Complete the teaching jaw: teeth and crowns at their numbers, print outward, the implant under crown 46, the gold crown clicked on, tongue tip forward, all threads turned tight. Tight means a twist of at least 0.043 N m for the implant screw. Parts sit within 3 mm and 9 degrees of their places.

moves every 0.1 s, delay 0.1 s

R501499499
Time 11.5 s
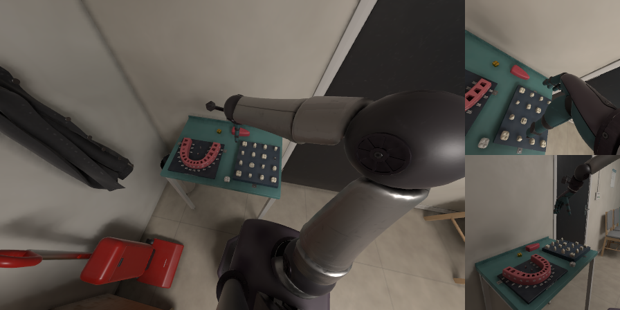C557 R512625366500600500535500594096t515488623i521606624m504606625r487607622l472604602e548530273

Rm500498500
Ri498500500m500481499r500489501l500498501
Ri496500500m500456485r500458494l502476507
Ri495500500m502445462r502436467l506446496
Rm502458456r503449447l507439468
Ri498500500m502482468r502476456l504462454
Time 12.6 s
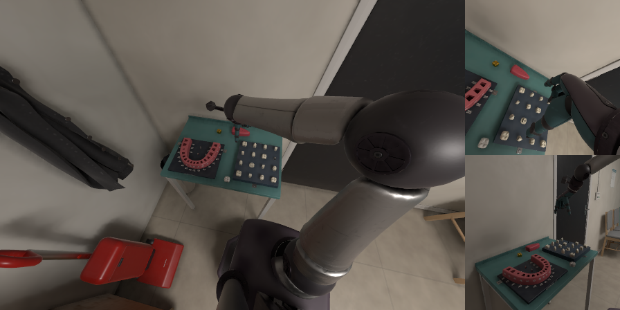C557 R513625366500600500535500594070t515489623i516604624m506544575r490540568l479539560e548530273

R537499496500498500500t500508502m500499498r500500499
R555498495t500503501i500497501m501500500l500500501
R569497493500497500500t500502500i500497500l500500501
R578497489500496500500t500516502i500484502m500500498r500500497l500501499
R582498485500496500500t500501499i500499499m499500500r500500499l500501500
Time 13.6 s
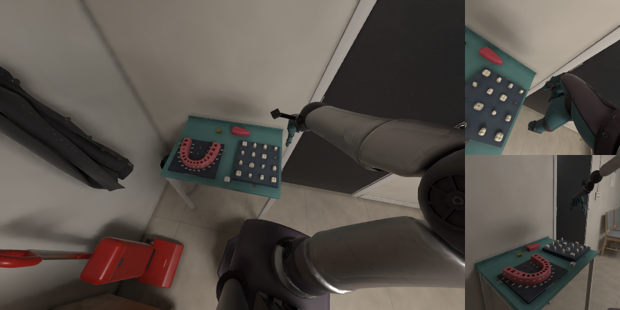C557 R566624357499600500526500596052t515501624i516592625m506543574r490540566l478539560e555526255

R579497466500496499500t500505500i500494500
R577498463500496500500t500506500i500495500
R576498460500496500500i500494500
R574498457501495500500t500505500i500495500
R572498453t500504500i500495500
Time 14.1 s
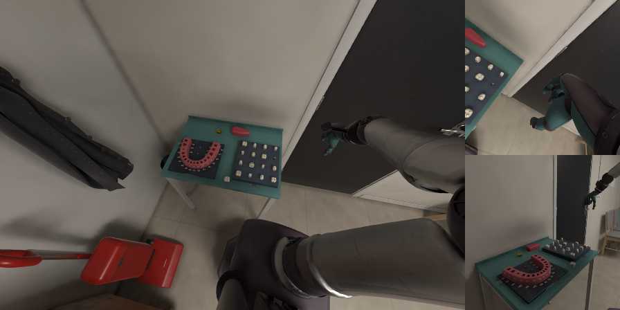C557 R599623342499600500521501598039t515509624i515582625m506543574r490540566l478539560e557526250

R570498451501496499500t500505500i500495500e521503493
R566498450500496499500i500495500
R560499451500496500500t500504500i500495500
R549498458500497500500t500504500
R537499467t500504500
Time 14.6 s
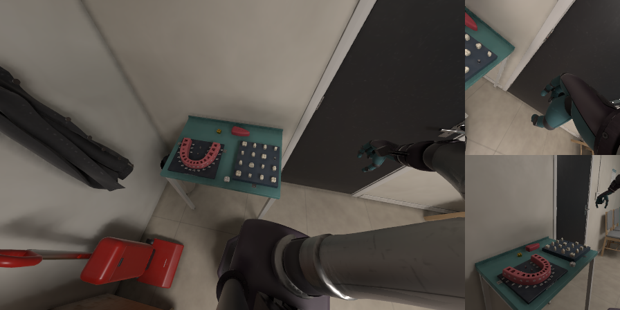C556 R627623322499600501516500599029t515515624i515575625m506543574r490540566l478539560e565527247

R523499478t501504500
R511500488499499500500t500505499i500495499
Rt501516497i502483497m500500497r500500498l501500498
Rt500506499i500494499m500500499r500500499l501500500
Rt500497501i499505501m500500501r500500501
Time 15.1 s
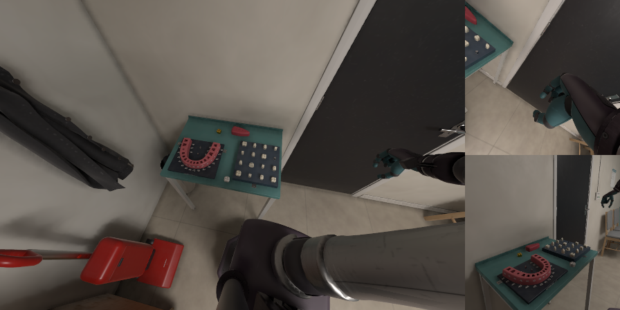C556 R635623315499600500514500599012t515527623i516564624m506543573r490540565l479539559e570528246

hold
Rr500500501
hold
hold
R499499499
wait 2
R500499499
hold
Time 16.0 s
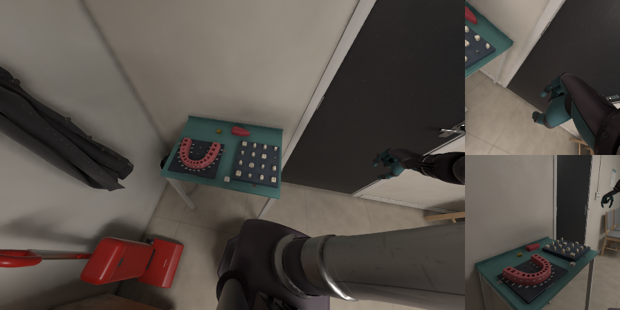C556 R635623314499600500514500599023t515520624i515573625m506543575r490540566l479539560e570528246

hold
B500501500
B497507503
B491518507
B485530511
B480541515
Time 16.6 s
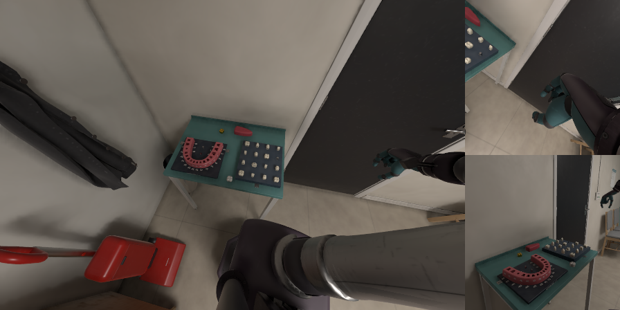C557 R635623314499600500514500599023t515520624i515573625m506543575r490540566l479539560e570529246

B476549518
B473554520
B472555521
B472555521
B474551519
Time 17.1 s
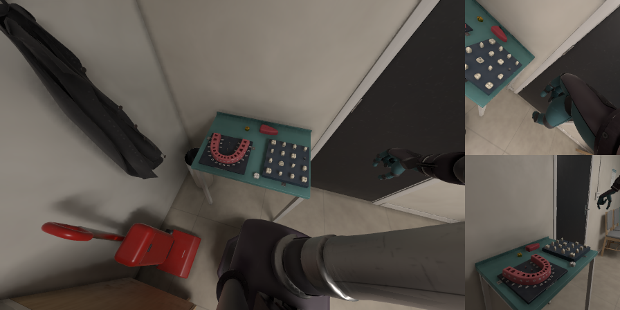C557 R635623314499600500514500599023t515520624i515573625m506543575r490540566l479539560e570528246

B477546517
B482537514
B487527511
B492515506
hold
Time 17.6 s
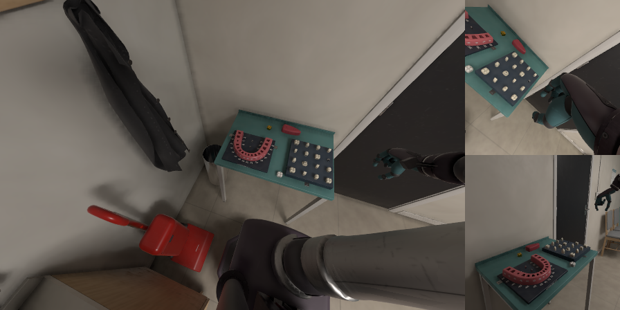C556 R636622314500600500514500599023t515520624i515573625m506543575r490540566l479539560e572528246

hold
hold
hold
hold
hold
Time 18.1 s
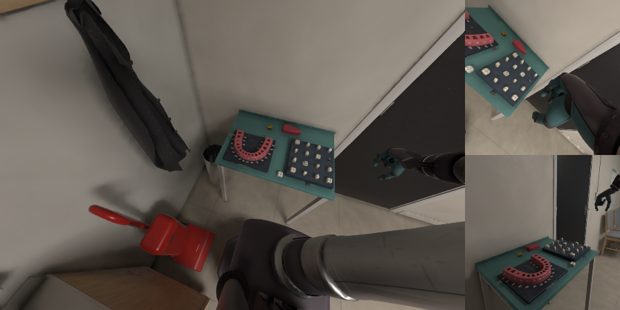C556 R635623314499600500514500599023t515520624i515573625m506543575r490540566l479539560e570528246

hold
hold
hold
R500504499e500504500
R500510499e500510500
R499517499e500518500
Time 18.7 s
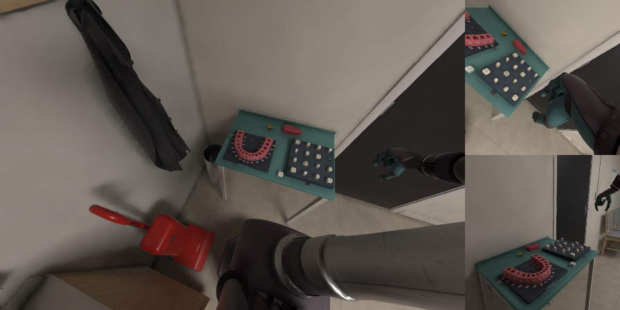C556 R635623314499600500514500599023t515520624i515573625m506543575r490540566l479539560e570529246

R499523500e500523500
R499529500e502526500
R500531499e503527500
R500529499e502527500
R500527499e500527500
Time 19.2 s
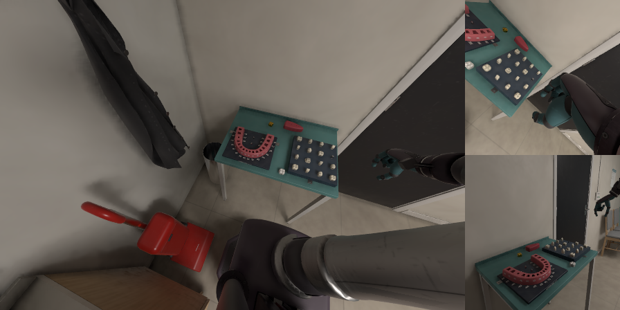C556 R635624314499600500514500599023t515520624i515573625m506543575r490540566l479539560e571529246

R499527499e500527500
R499526499e500527500
R500526499e500527500
R500526500e500527500
R500527500e500527500
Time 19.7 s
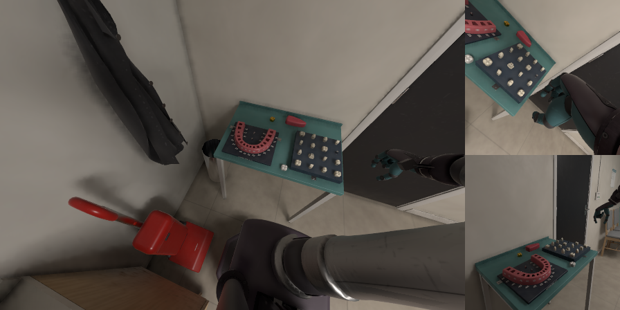C556 R635624314499600500514500599023t515520624i515573625m506543575r490540566l479539560e571530246

R499527500e500527500
R499526499e500527500
R499525499e499526500
R500525499e500526500
R500525499e500526500
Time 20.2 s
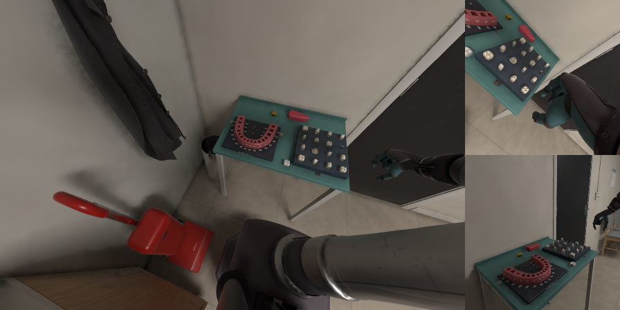C556 R635624314499600500514500599023t515520624i515573625m506543575r490540566l479539560e571529246

R500525499e500526500
R500525499e500526500
R499523500e498526500
R499518500e496525500
R499512500e496517500
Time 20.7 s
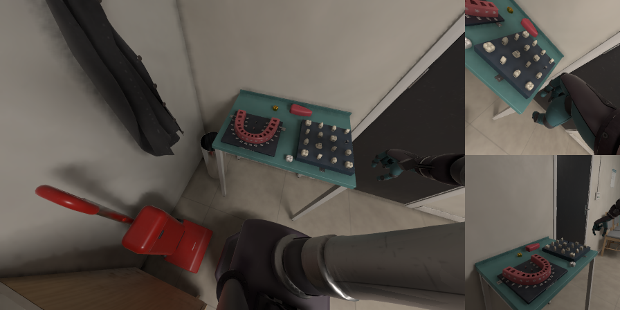C556 R635624314499600500514500599023t515520624i515573625m506543575r490540566l479539560e571530246

R500505499
hold
hold
hold
R498501511500501500500
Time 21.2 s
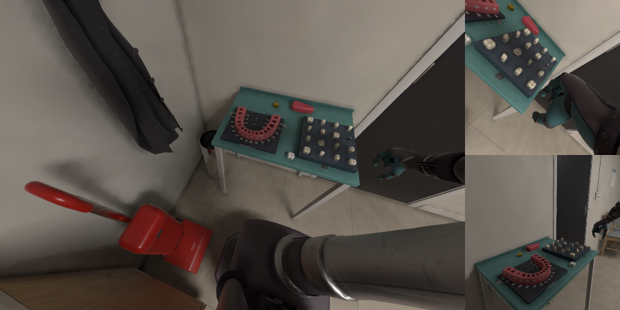C556 R635622314499600500514500599023t515520624i515573625m506543575r490540566l479539560e570528246

R497502524500502500500i500501500
R496504543500504500500
R494505558500506500500
R493506570500507500500
R492506578501508499500t500499500
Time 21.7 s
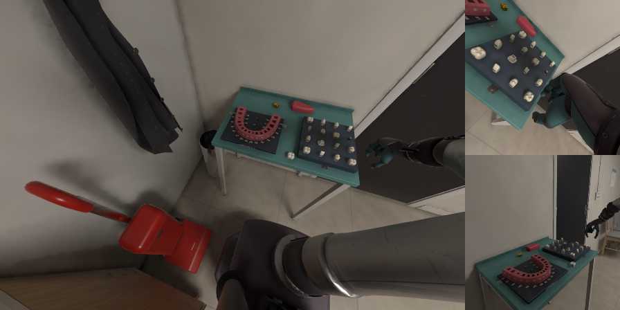C556 R634624329499600499519501598023t515520624i515574625m506543575r490540566l479539560e574530250

R492506581501508499500
R491507581501509499500i500501500
R492508577501508499500
R492512569501507499500
R494521549501505499500
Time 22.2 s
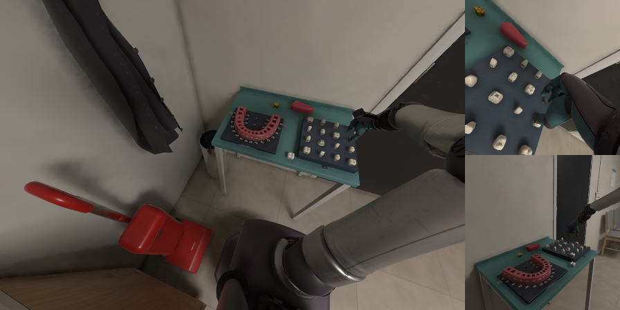C557 R631627363499600500530501595025t515519624i515575625m506543575r490540566l479539560e581535268

R496530530
R499534513
R500531504500501500500
R500521500500501500500
hold
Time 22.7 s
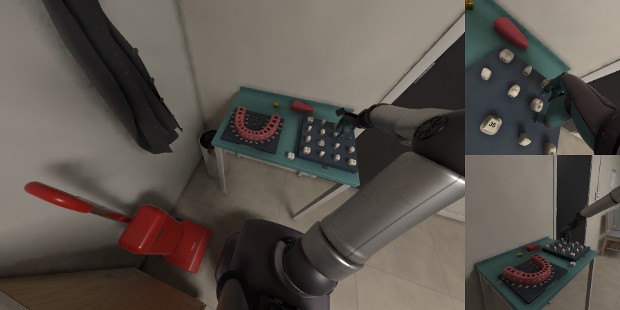C557 R630639373500600500534500594025t515519624i515575625m506543575r490540566l479539560e584542281

hold
hold
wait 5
R500500499t500506500i500495500
hold
R500501499i500495500
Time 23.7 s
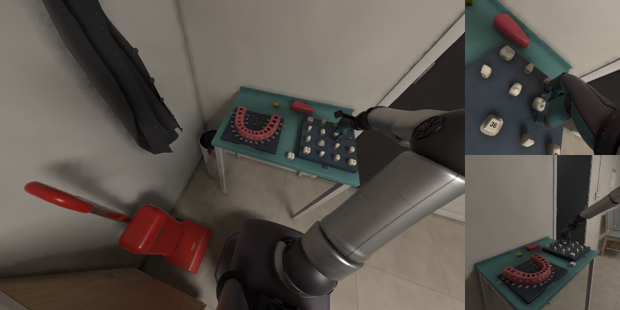C557 R630641373500600500534500594021t515522625i515573625m506543575r490540566l479539560e585543282

Rt500504500i500495500
Rt500504500i500495500
R499497499t500504500i500495500
R499488499t500502500
R499476499t500506498i500493498m500500499r500500499l500500499
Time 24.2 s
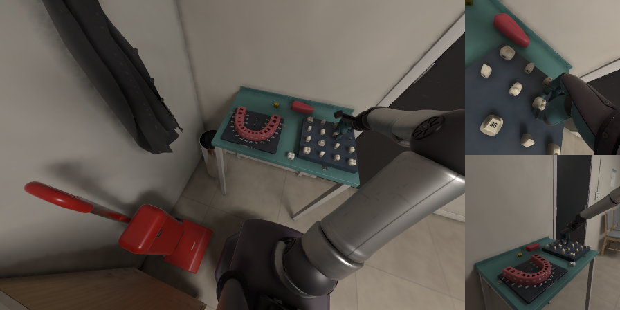C557 R630641373500600500534500594013t515527625i515567626m506543574r490540566l479539560e585543282

R495460501500497500500t501513496i502486496m500500497r500500497l500500497
R488449504500493500500t502519494i503482494
R474455510500484500500m500500497r500500497
R460468516500475500500i502482494m500500497r500500497l501501498
R450484520500469500500m500500497l501501498
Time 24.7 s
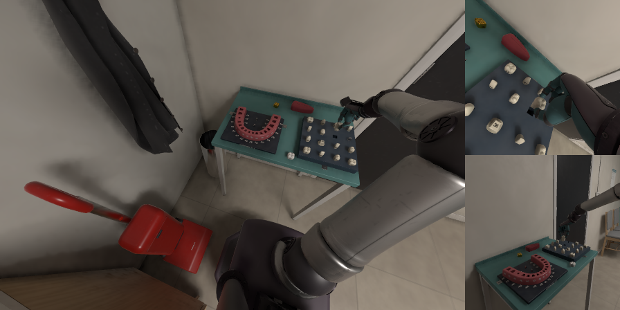C557 R626626375500600500527500596011t515528624i516566625m506543571r490540563l479539557e581539278

R446492522501467500500m500500497r500500497l501501498
R445497521501467500500m500500497r500500497l500500498
R445498521501467500500
R445499521500466500500t501518495m500500497r500501497l500500498
R446499522500466501500
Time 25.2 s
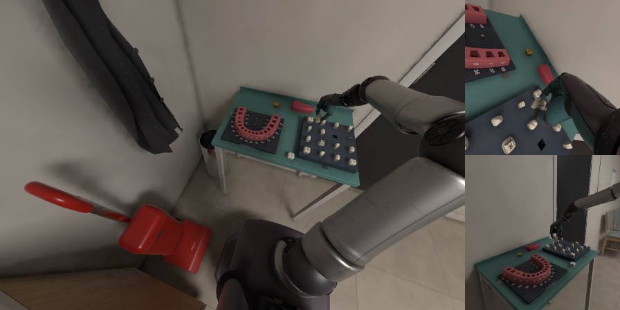C557 R604622384501600500481500598011t515528624i515565625m506543567r490540559l479540554e585541279

R446499522500466501500m500500497l500501498
R446500521500467501500
R445499521500467500500m500501498r499501499
R446499521500467500500
R448499521500468500500
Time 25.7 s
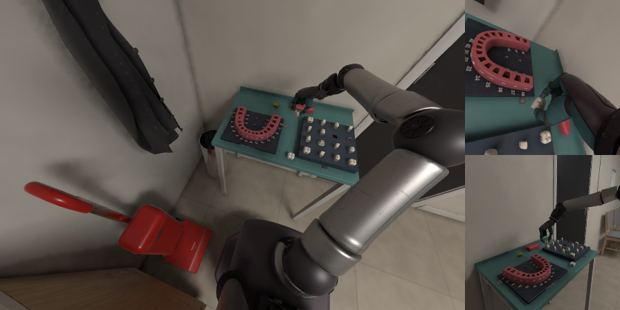C557 R579622395501600500432501573011t515528624i515565625m506544563r490541557l478541551e589550290

R451501519500470501500m500501500r500502499
R460507515500476501500
R471515511501482500500
R483521506501490500500
R492522502
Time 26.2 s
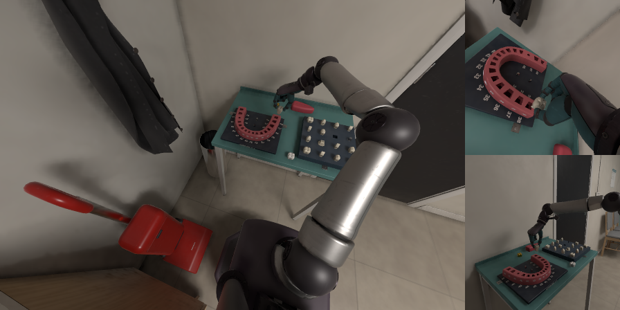C557 R561625402500600500410500544012t515528624i515565625m506545563r490543556l478541551e586562305

R498516500
R500508499
hold
hold
hold
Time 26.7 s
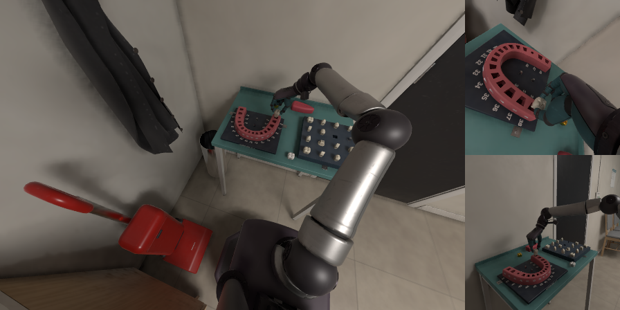C557 R560631403500600500409500542012t515528624i515565625m506545563r490543556l478541551e586565307

R502501498
R503504498
R502510498
R501514499
R500515499
R500513499t500514496i502486496
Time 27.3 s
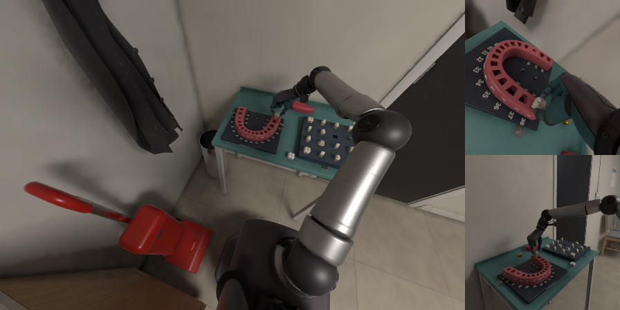C557 R561633402500600500409500542012t515528624i515565625m506545563r490543556l478541551e587565307

R500508499t500505499i501495499
Rt500499500i500501500
R500499499t500497500i500503500
R500495499t500495500i500505500
R500486499t500493500i500506500m500499505r500498504l500499502
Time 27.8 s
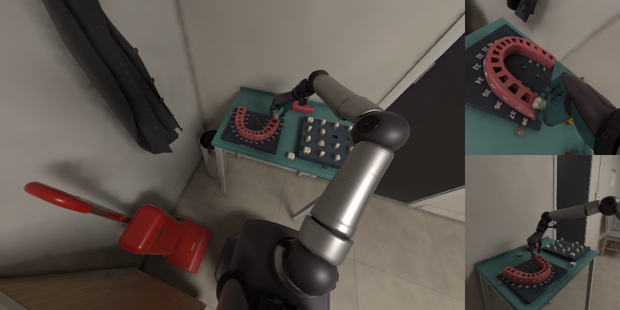C557 R560637403500600500409500542015t515526624i515568625m506545563r490543556l478541551e587567308

R501476497500501500500t500495500i500504500m500499506r500499504l500498505
R505471490500506500500m500500506r500498507l500499504
R510472481500514500500m500500506r500500504
R515480472500522500500m500500505r500500503l501500502
R519490465500528501500m500500502r500500502
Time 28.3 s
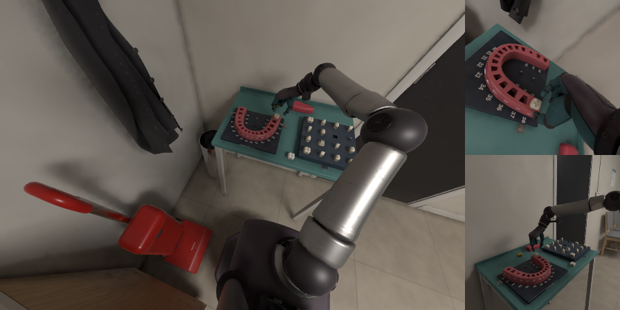C557 R562629400500600500412500547023t514520624i515573625m506544570r490541562l478540556e587561303

R521497461500532501500m500500502r500500502
R522501459500533500500r500500502l500500502
R522501458500533500500r500500502
R522502458500533500500m500500501r500499501l500500502
R522501459500533500500r500499501
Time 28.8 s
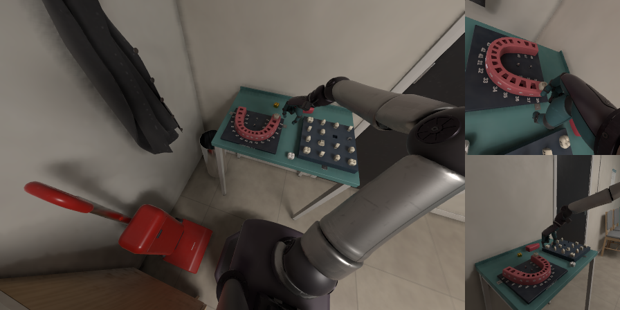C557 R571627383500600500445500584023t514520624i515573625m506544574r490541565l478540558e584543282

R522501459500533500500i500501500
R521501459499533500500
R522501459499534500500
R521501460500533500500
R522501460500533499500t501499500l500499500
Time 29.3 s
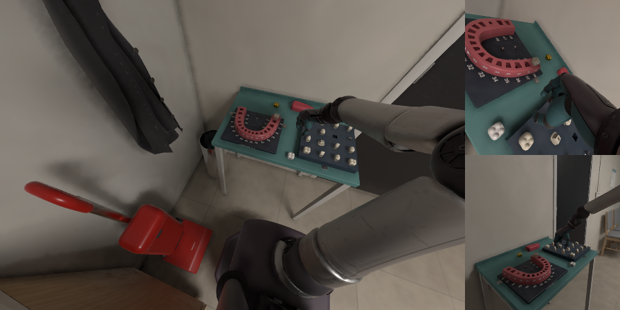C557 R580627366499600500492500600024t514520624i515574625m506544574r490540566l478540559e571531266

R520503462500531499500
R518507466500527500500
R513518475500520500500
R508529485500512500500
R504534493
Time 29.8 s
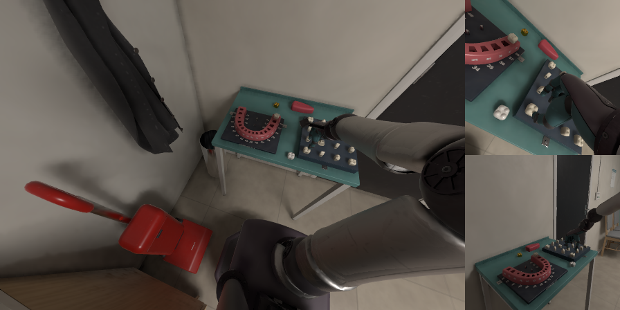C556 R588630353500600501529499596024t515519624i515574625m506544574r490540566l478539559e558527258

R501531497
R500520498
hold
hold
hold
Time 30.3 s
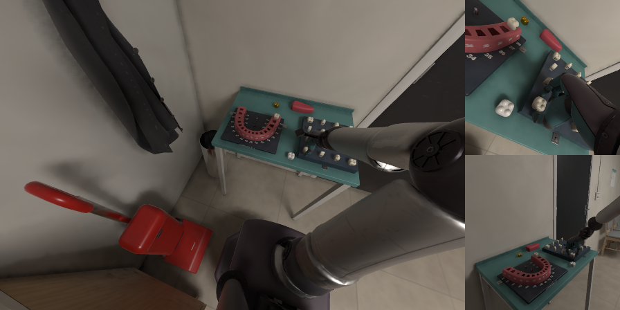C557 R588641351500600500534500594024t515519624i515574625m506544574r490540566l478539559e560529264

hold
R501500499t500505500i500495500
R501501499
Ri500495500
R500501499t500504500i500495500
Ri500495500
R500498499t500504500i500495500
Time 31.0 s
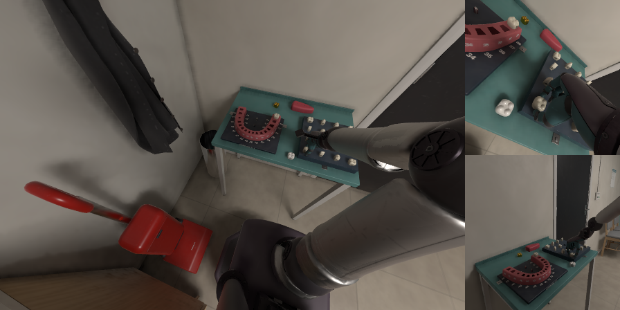C557 R588642351500600500533500594017t515524624i515569625m506544574r490540566l478539559e561529264

R500489499t500503499i501496499
R500477500t500510498i501490497m500500498r500500498l501501498
R498460502500498500500t501517495i502483494m500500497r500500497
R495450506500494500500t501518495i502483495m500500497l501501497
R489454515500485500500t502519495i503483495m500500497r500500497
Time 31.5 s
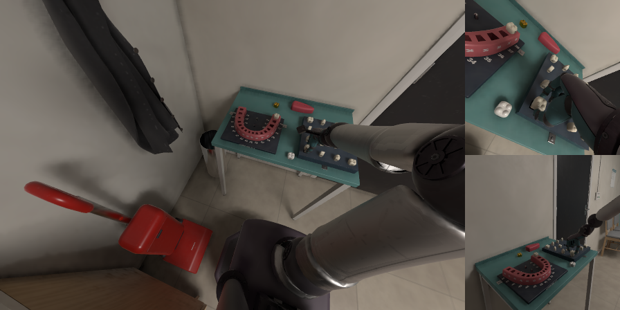C557 R588637352500600500533500594014t515526624i515566625m506544573r490540565l479539558e558528260

R482467524500476500500m500500497r500500497l500500498
R478482530500470500500m500500497r500500497l500500498
R476492533500468501500m500500497r500500497l500500498
R476497534500468501500
R476499534500468501500m500500497r500501497l500501498
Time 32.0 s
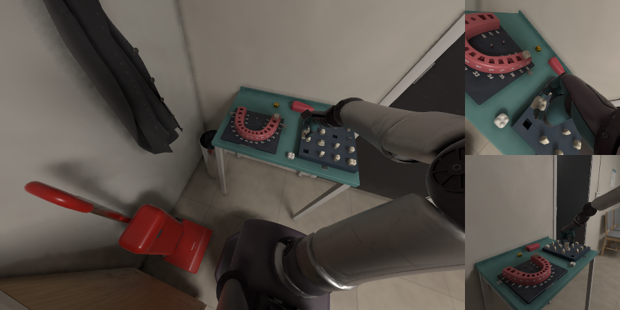C557 R581623362500600500501500600013t515527624i516566625m507544568r490540560l479540554e562528260

R476499534501467500500
R476499533501467500500m500500497l500501498
R476499533501467501500
R475499533500468501500m500501498r500501499
R475500533500468501500
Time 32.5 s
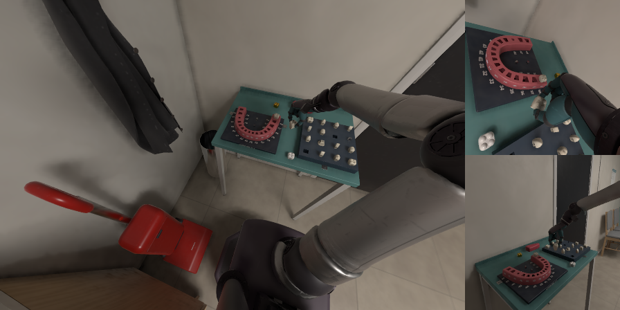C557 R572622375501600499459501591013t515527624i516566625m507544564r490541557l478541552e575535273

R476500533501468500500
R477500532501469500500r499501499l500501499
R479500529501471500500
R483507523500477500500
R487515517500483500500
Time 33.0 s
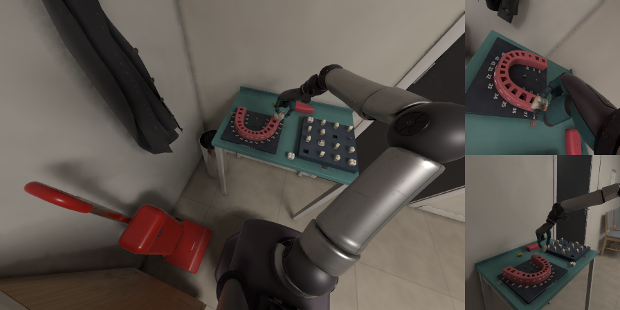C557 R560623391500600500419500559014t515527624i516566625m507545563r490542556l478542551e584548292

R493521509
R497522504
R499516500
R500508499
hold
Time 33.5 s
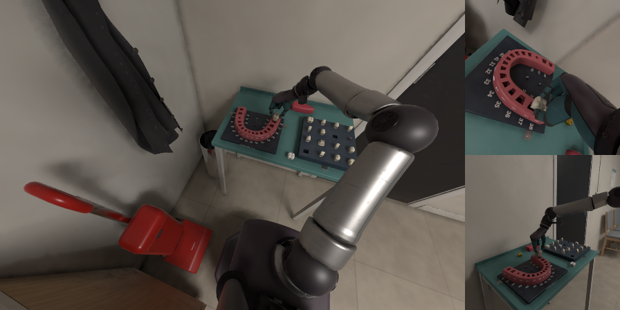C557 R557630395500600500411501546014t515527624i516566625m507545563r490542556l478542551e585556300

hold
hold
R501501499
R501504500
R500509500
R500514500
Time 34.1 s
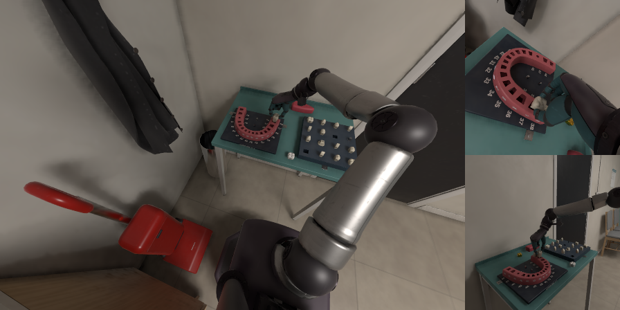C557 R557632395500600500411500546014t515527624i516566625m507545563r490542556l478542551e585557301

R499514499500499500500
R500512499t502514496i501487496
R500508499t501505499i501495499
Rt500499500i500501500
R500499499t500497500i501503500
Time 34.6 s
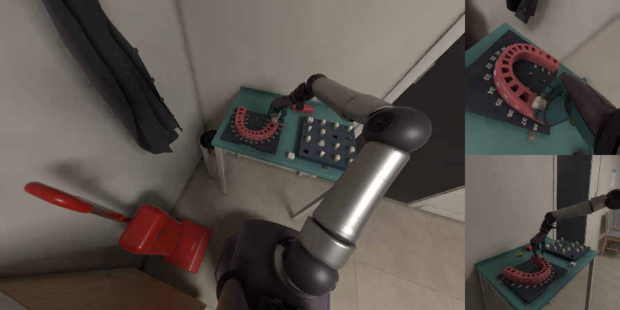C557 R557637396500600500411500546014t516526624i515566625m507545563r490542556l478542551e586559302

R500494499t499495500i500505500
R500486499t500494500i500506500m500499505r500500503l501498502
R503477497500501501500m500499506r500499504l500499503
R513472492501507501500t500498500m500500506r500498507l500499504
R527472485501513500500m500500506r500500504l500499503
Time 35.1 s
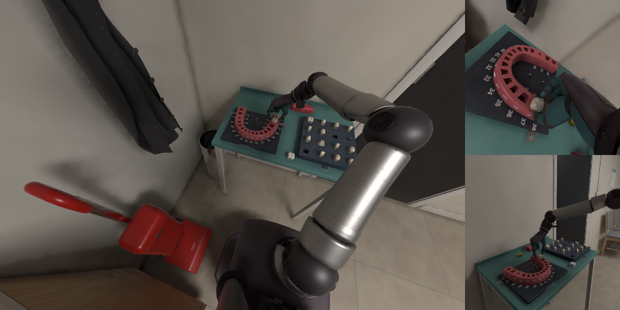C557 R557635395500600500411500546023t515521624i516572625m507544565r490542557l478541552e586558301

R544480476500521500500t500501500m500499505r500500504l501498504
R555490470500527500500t500502500i500499500m500499504r500499504l501499505
R563498466500531500500t500501500r500500502l500500503
R565500464500533500500r500499502l500500502
R565501464500533500500r500500501
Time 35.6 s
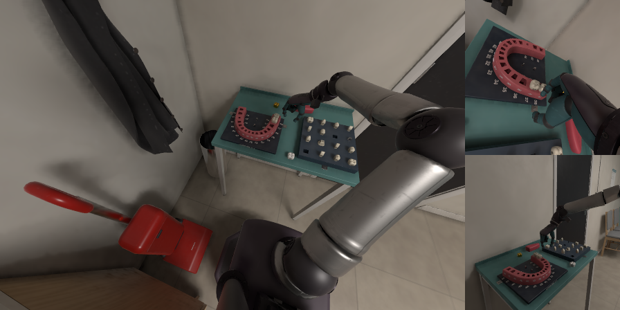C557 R575627386500600500429500570022t516521624i516573625m507543574r490540565l478539559e588547286

R565501464500533500500t500501500i500499500
R565501464500533500500i499500500l501500500
R565501464500533500500i500499500
R565501465500532500500
R565501465499532500500
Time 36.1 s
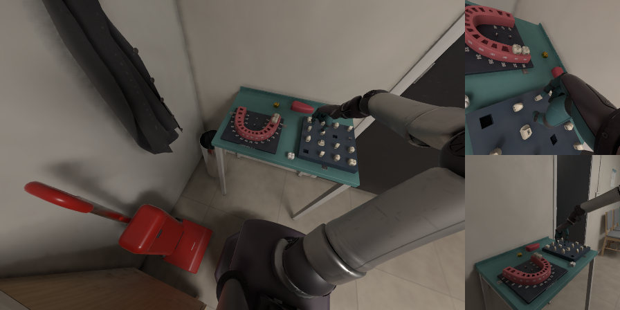C557 R602627371499600500470499596022t516521624i515573625m507543574r490540566l479539559e586539271

R565501465499532500500
R564502465499532500500i500499500
R559504467500530499500i499500500
R552509471500526499500
R536520480500518499500
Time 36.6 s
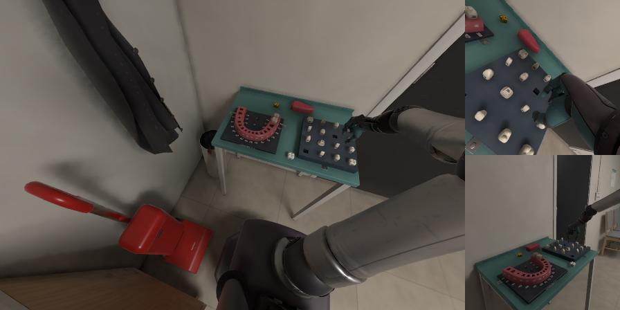C557 R630628357499600500517500599021t516521624i515572625m507543574r490540566l479539559e583536266

R521529488500511499500
R509533494
R503528497
R500519499
R499509500500500500500
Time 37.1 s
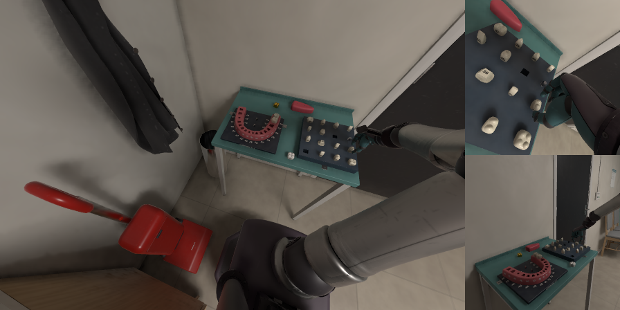C557 R640639352500600500534500594021t516521624i515572625m507543574r490540566l479539559e587538267

hold
hold
hold
R499499499t499505500i500495500
R499500498
Ri500494500
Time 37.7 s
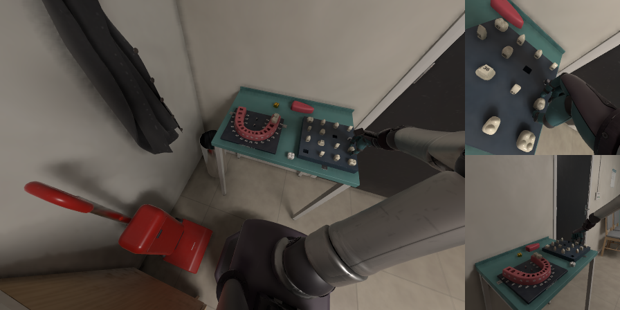C557 R639642352500600500534500594020t515522624i515571625m507543574r490540566l479539559e589539268

R499501498t500504500i500494500
R499500499t500504500i500494500
R499498499t500504500i501494500
R499490499t501502500i501495499
R499478499t501509498i502489497m500500498r500500498l500500499
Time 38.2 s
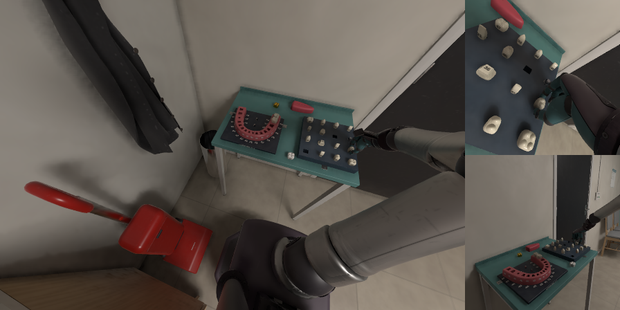C557 R639642352500600500534500594011t515528625i515565626m507543574r490540566l479539559e589539268

R495461501500498500500t501516495i502484494m500500497r500500497l500500497
R487451503500495500500t500511497i501490497m500500497l501500497
R469454510500488500500t500508498i501493498m500500497r500500497
R450466516500482500500t501508498m500500497r500500497l501501498
R435480521500477500500m500500497l500500498
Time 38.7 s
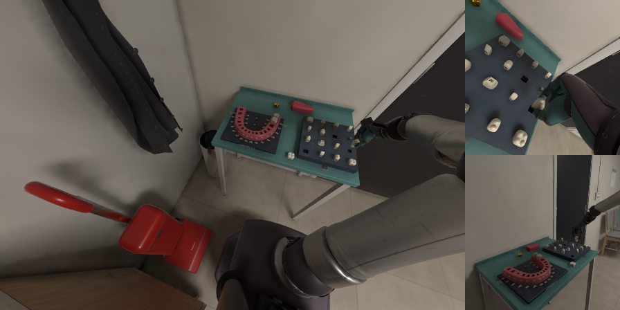C557 R637629352500600500531500595010t515528624i515563625m507543571r490540563l479539557e581535265

R428491522500474500500m500500497r500500497l500500498
R426497523500473500500m500500497l500500498
R426499523500472500500m500500497r500501497l500501498
R426499523500472500500t501509498i501491498m500500497l500501498
R425499523500472501500t501508498i501492498r500501498
